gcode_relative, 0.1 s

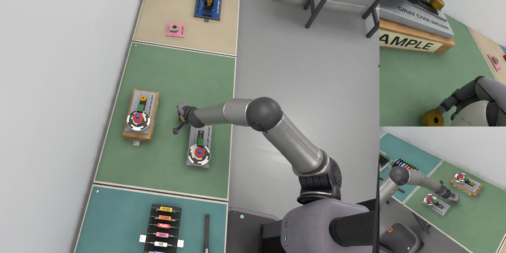R 521 -382 873, 0 0 -100, 55 -83 0, 12, tips 12 21 105, 13 54 105, 5 37 59, -8 34 52. Base. Camera 475 132 1894, 1 -43 -90, -98 -20 9

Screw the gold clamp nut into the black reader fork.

G91 G1 X-3.9 Y2.1 Z9.0 A0.0 B0.0 C0.0 S0.0
